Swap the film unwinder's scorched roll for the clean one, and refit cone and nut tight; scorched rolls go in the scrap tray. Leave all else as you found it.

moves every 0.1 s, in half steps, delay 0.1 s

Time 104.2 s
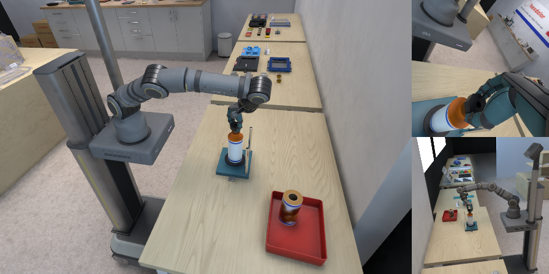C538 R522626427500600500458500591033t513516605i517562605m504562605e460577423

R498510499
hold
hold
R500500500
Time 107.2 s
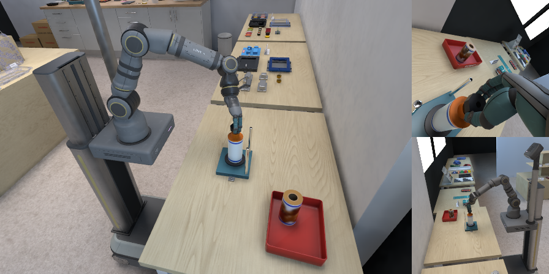C538 R523628427501600501499501400033t514516604i517562605m503561605e443554452

R500502497499628502500
R500500497499626502500
R500500497500614503500
R500500497502594501500t502532489m501489497
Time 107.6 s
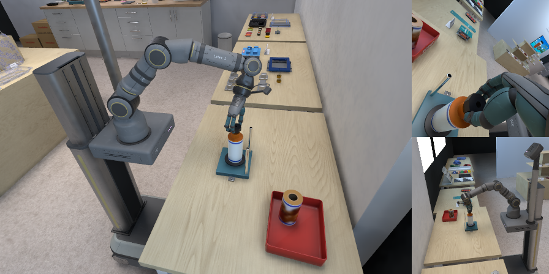C538 R522628426501600500430500429033t515516604i517562605m503561605e460565452

R500500497502562501500
hold
hold
R498500499500502500500
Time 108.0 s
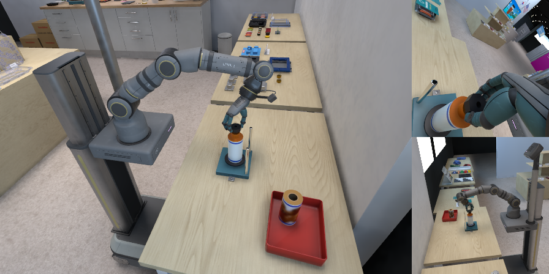C538 R522628426500600500409500458033t513517604i517562605m503562605e467574450

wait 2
Rt502529491i500481495m500490497
R500500497500498500500t501514497i500491498m500495499
R500500497500496500500t500499500i499500500m500501500
R501500498500490500500i499501500
R501500498500466500500t500499500i500502500m500502500
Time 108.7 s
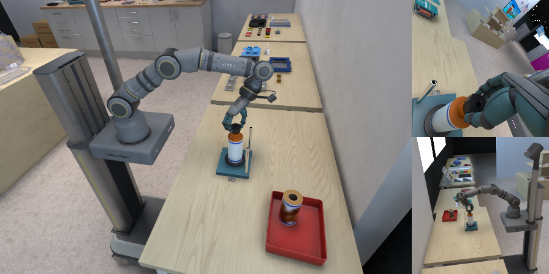C538 R522628426500600500410500457034t513515605i518562605m503562605e467574450

R500500500500436500500t500499500i500502500m500502500
R500500500500404500500t500497500i500503500m500504500
R500498500500386500500t500494500i500506500m500505500e426426512
R502498501500376500500t499494500i500503500m500503500
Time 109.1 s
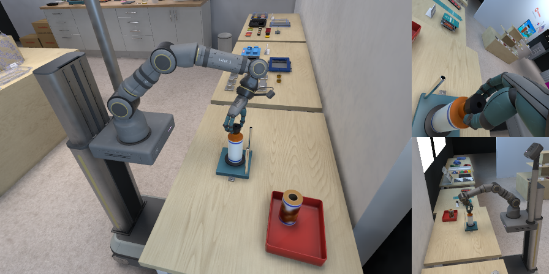C538 R522628426500600500428500431039t514513605i517565605m503565606e462568452

R500498500500372500500t499497500
R500500503500370500500t499500500
R499500502500370500500t500502500
R499500502500372500500t500502500
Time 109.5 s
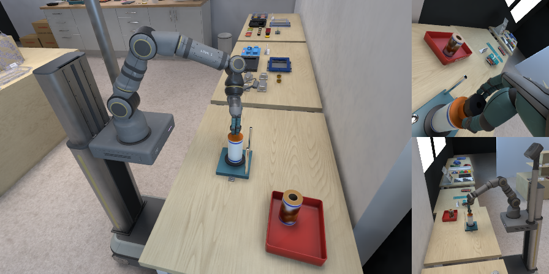C538 R523628426500600500496500400047t513508605i517568605m503568606e447555453

R500500500500374500500
R499500502501384498500
R500500500503396500500
R500498500503406500500
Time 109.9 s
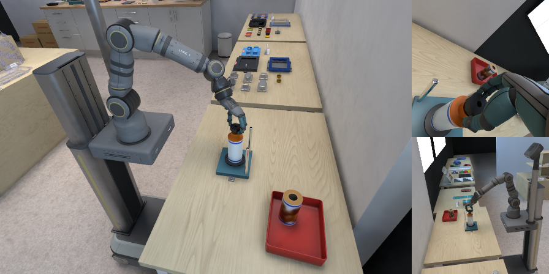C538 R522628427499600500566500425046t513510605i517568605m503568606e432549452

R501498498500414500500
R500498497498418499500
R500500497498420499500
R501500498500414500500
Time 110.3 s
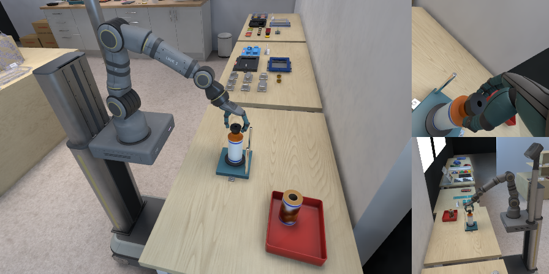C538 R522628427499600500595501470046t513510605i517568605m503568606e428548451

R503498500501404498500
R503498500501392498500e531518439
R501498498501382498500
R501498498501376498500
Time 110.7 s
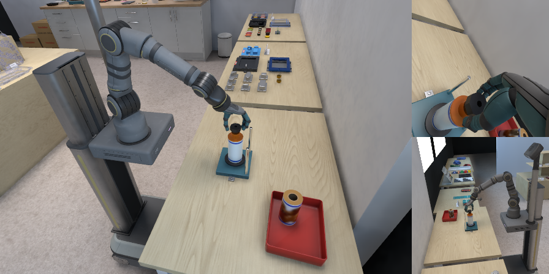C538 R522628427499600499597501524046t513510605i517568605m503568606e431550444

R498498499503372500500
R498500499502370501500
R498502496500370500500
R500502497500370500500
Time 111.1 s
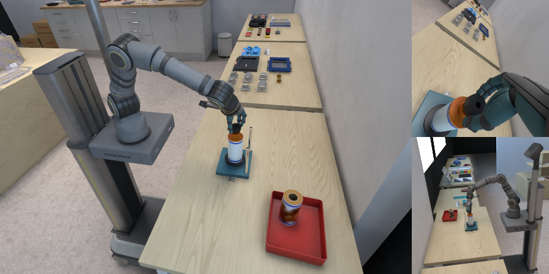C538 R522627427500600500553500584046t513510605i517568605m503568606e441558430

R500500497500372500500
R500500497499382502500
R500500497499400502500
R498500499499428502500
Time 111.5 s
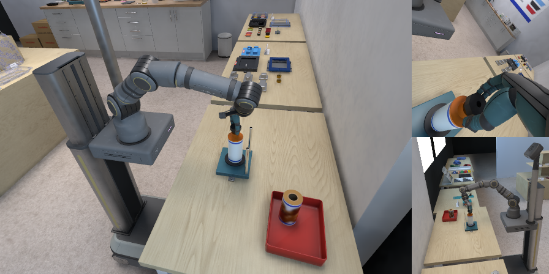C538 R522628427501600500479500598046t513510605i517568605m503568606e456572424

R500498500500460500500
R500498500500484500500
hold
hold
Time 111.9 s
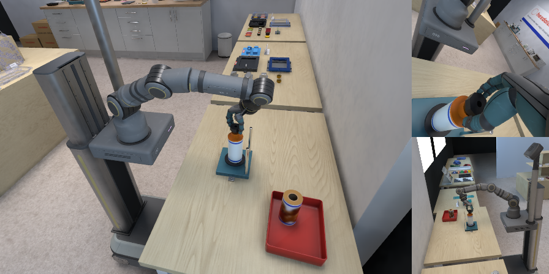C538 R522628426500600500449500586046t513510605i517568605m503568606e463579426

hold
Rt500505500i501495500m500494500
R500498500500502500500t500510500i501489500m500489500
Rt500512500i500488500m500488500
R498500499500508500500t500508500i500499500m500499500
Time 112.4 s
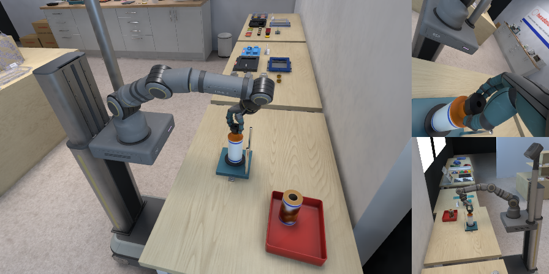C538 R522628427500600500449500586038t513514605i518565605m503564606e463579426

R500500497500534500500t500511498i499493498m500497498
R500500497500564500500t502523493i499486496m500493496
R500500500500596500500t504531489i499479494m501488496
R499498502500614500500i499479494
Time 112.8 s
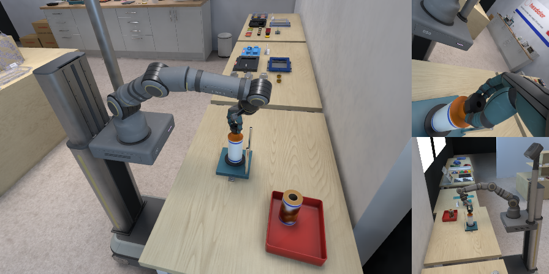C538 R522628427500600500464500593034t512517605i518563605m503563605e459576424

R500498503500626500500t503531489i499477493m501486496
R502498501500628500500
R502498501500630500500
R500498500500630500500
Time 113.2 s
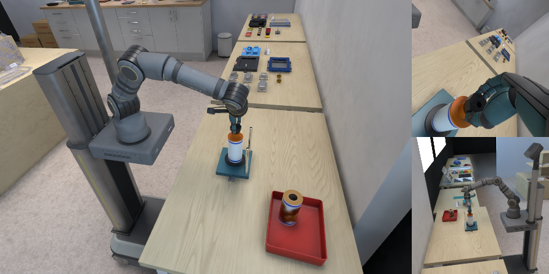C538 R522628427500600500534501594032t513517605i519562605m504561605e445562427

R501500498498630499500
R501500498498626499500
R501500498498616499500
R500500497500604500500
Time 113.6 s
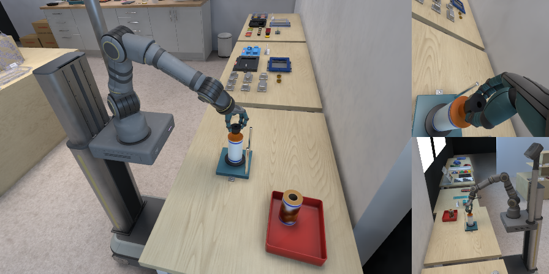C538 R522628427499600499591501542032t512517605i519562605m504562605e433551440

R500500497500594500500
R500500497500586500500
R501500498500580500500
R500500500500576500500
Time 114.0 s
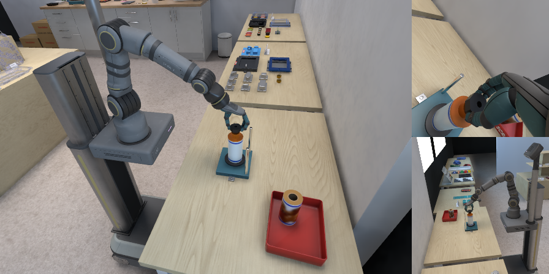C538 R522628427499600500599501483032t513517605i519562605m504562606e428548449

R500500500499582502500t504531488
R500500497497592500500
R501500496497604500500
R501498496497614500500
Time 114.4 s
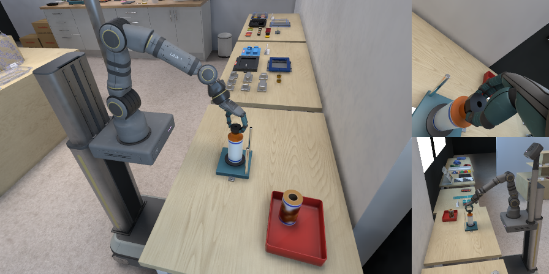C538 R522628427500600502579501438032t513518604i519562605m503562606e429549452

R501498496496624502500
R501498496496628502500
R500500497499630502500
R500498497500630500500
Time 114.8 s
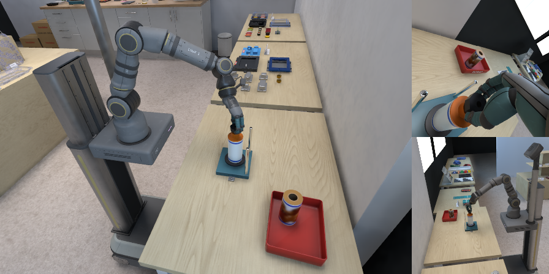C538 R523628427500600500519500402032t514517604i519562605m503561606e442553452

R500498497500630500500
R500498497499630502500
R498500499499622502500
R498500499499602502500
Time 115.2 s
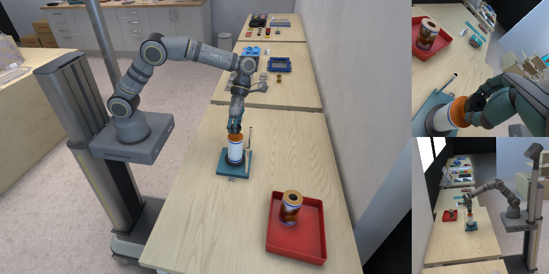C538 R523628426500600500443500418032t514517604i519562605m503561606e459564452

R498498499500574500500
R498498499500542500500
hold
hold
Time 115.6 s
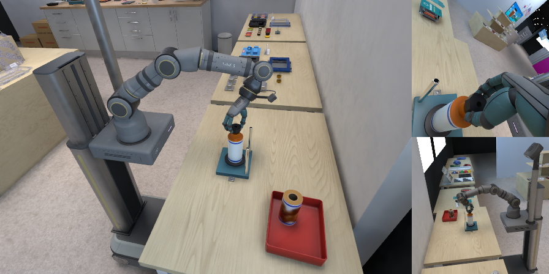C538 R522628426500600500410500456032t514517604i519562605m503562606e467574450

hold
Rt501520495i499487497m500492498
Rt500503500i500498500m500499500
R500498500500498500500t500499500i500501500m500501500
R500498500500490500500t500499500i500502500m500502500
R500500500500466500500t500499500i500502500m500502500
R500500500500436500500t500498500i500502500m500502500
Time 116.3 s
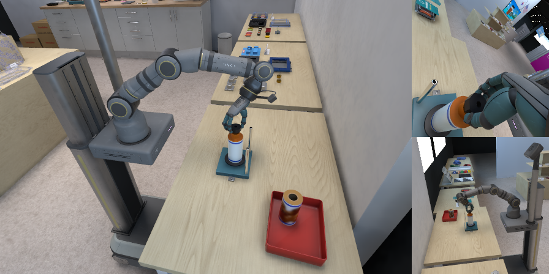C538 R522628426500600500410500456036t514515605i519564605m503563606e468574450

R500500500500404500500t500493500i499506500m500506500
R500498500500384500500t499494500i499505500m500504500
R500498500500374500500i499502500
R500498500500372500500t499500500
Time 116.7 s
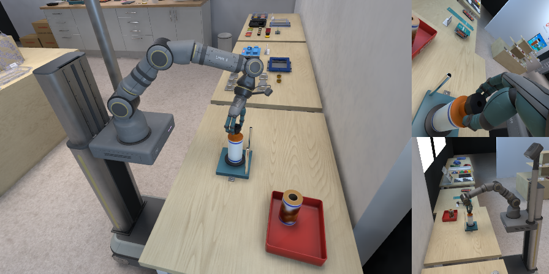C538 R523628427500600500442500419046t514510605i518569606m503568606e459564453

R500498500500372500500m500500499
R497498500500372500500
R499500502500372500500t500501500
R497500500502374501500
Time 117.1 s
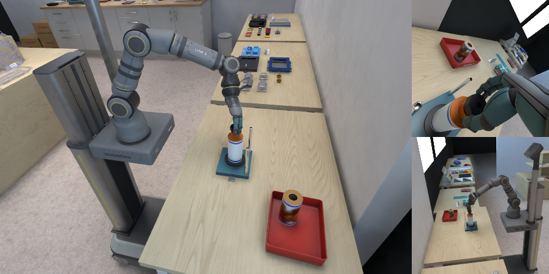C538 R523628427500600500515500401046t513510605i518568606m503568605e443553453

R499500502502384501500
R500500500503396500500
R500500500501406498500
R500500497501414498500
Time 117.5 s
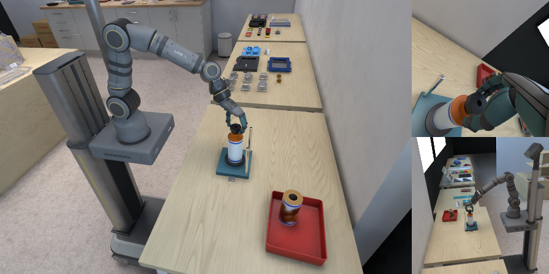C538 R522628427499600500577501436046t513510605i518568606m503568605e430549452

R501498496498420499500
R501498496498422499500
R501500498500416500500
R503498500501406498500
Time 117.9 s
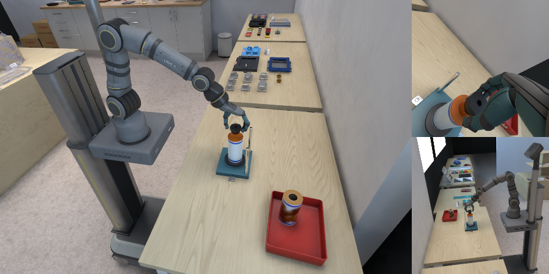C538 R522628427499600499598501480046t513510605i518568606m503568605e428548450

R503498500501394498500e531518441
R503498500501384498500
R501498498501376498500
R498500499503372500500
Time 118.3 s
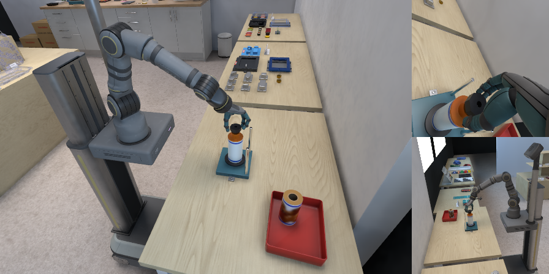C538 R522628427500600499592501539046t513510605i518568606m503568605e432551442

R500500497500370500500
R500502497500370500500
R500500497500370500500
R500500497502372501500
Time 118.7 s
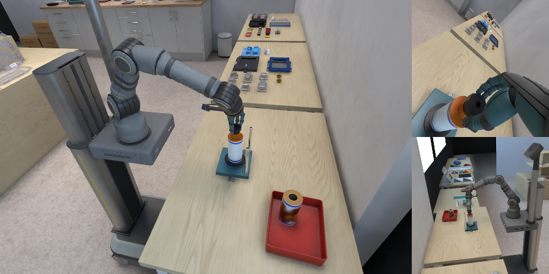C538 R522628427501600499537500593046t513510605i518568606m503568605e444561428

R500500497499380502500
R500500497499398502500
R498500499499424502500
R498498499499458502500
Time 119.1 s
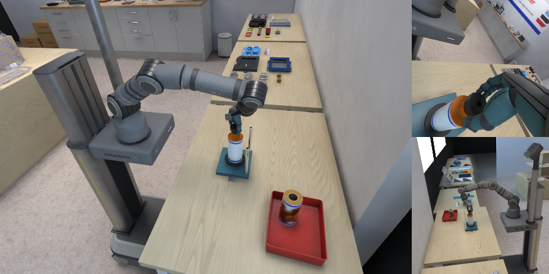C538 R522628426501600500466500594046t513510605i518568606m503568605e459575425

R500498500500482500500
hold
hold
hold
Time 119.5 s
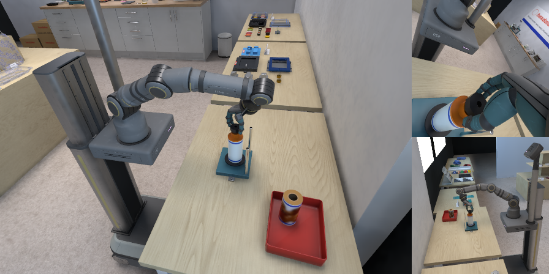C538 R522628426500600500448500586046t513510605i518568606m503568605e463579426

Rt500504500i500496500m500496500
R498500499500502500500t500510500i500490500m500490500
Rt500512500i500488500m500488500
R498500499500508500500t500508500i500492500m500492500
R500498500500534500500t500508498i499495498m500500499
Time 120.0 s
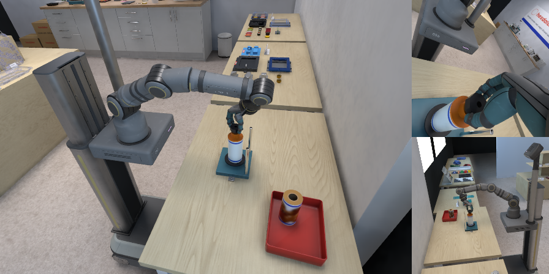C538 R522628427500600500449500586034t513515605i518562606m503562606e463579426

R500500500500564500500t502520494i499488496m501497497
R500500500500596500500t503531489i499481494m501492496
R500498500500614500500
R500498503500626500500t503531489i499478493m500488497
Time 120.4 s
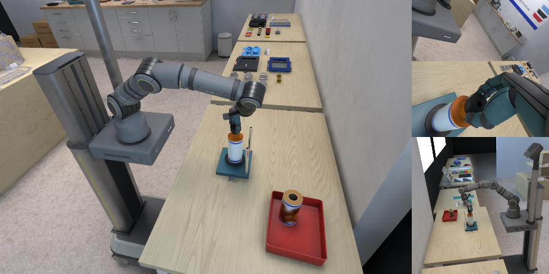C538 R522628427500600500487500599032t513517604i519562605m504562604e456572424

R500498503500628500500
R502498501501630498500
R502498501500628500500
R502498501500630500500
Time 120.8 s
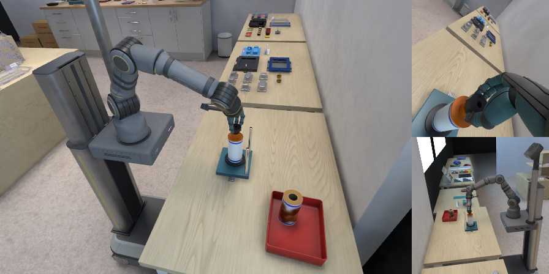C538 R522628427500600500560500580032t513517604i520561605m503562605e441558430

R503498500500626500500
R501498498498616499500
R501500498498602499500
R500500497498592499500
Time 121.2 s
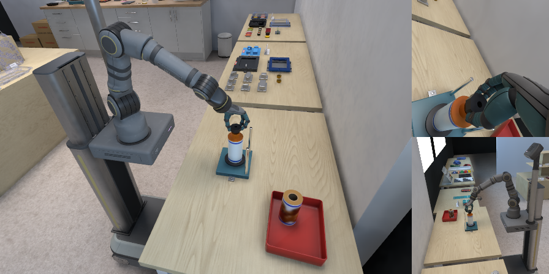C538 R522628427499600500598501518032t512517604i520561605m503562605e431550444

R500498497500584500500
R501498498500580500500t505531489
R501500498500576500500
R501500498500582500500
